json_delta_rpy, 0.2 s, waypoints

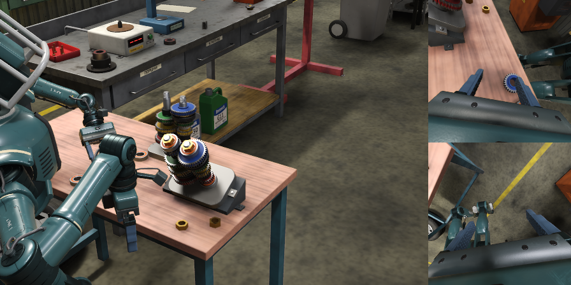R 279 -348 224, -1 0 -100, 0 -100 0, 110. L 313 244 87, 11 -72 -69, -99 -16 0, 70. Base. Camera 150 -1395 985, 27 84 -46, 95 -32 -2

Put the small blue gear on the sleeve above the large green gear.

{"right": {"position": {"x": -0.2, "y": 0.2, "z": 0.0}}, "left": {"position": {"x": -23.5, "y": -5.0, "z": -8.7}, "rotation": {"roll": 0.0, "pitch": 0.0, "yaw": -9.3}}, "base": {"forward": -0.1, "left": 0.1, "turn_left": 0.0}}
